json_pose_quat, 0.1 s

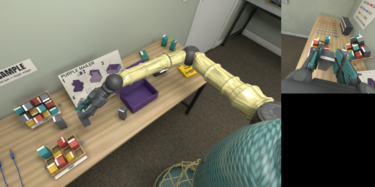R 782 147 282, 31 76 -57, 92 -39 -2, 39. Base. Camera 332 303 1053, 31 -47 -83, -80 -60 4
{"arm": {"position": [0.782, 0.147, 0.282], "rotation": [0.261, -0.742, -0.486, -0.382], "gripper": 0.039}, "base": [0.000, 0.000, 0.000]}

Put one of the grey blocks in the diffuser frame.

{"arm": {"position": [0.792, 0.199, 0.278], "rotation": [0.266, -0.734, -0.495, -0.380], "gripper": 0.030}}
